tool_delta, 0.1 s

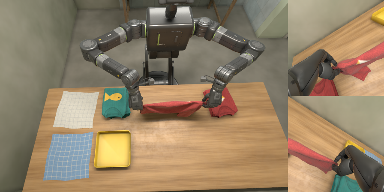R -22 863 337, 16 97 17, 4 17 -99, 0, tips 16 38 123, 16 55 124, 7 45 63, -10 43 56, -22 42 51. L 349 862 350, -18 97 16, -3 -16 99, 0, tips 15 -38 124, 17 -54 125, 7 -45 63, -10 -43 56, -22 -42 51. Base. Camera 1074, -1 91 42, 100 1 0

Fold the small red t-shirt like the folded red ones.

R498521512501500500500t500511496i502490496m500500500r500500500l500500501 L498479513499500500500t501488496i502511495m500500500r500500500l501501500 B500500500
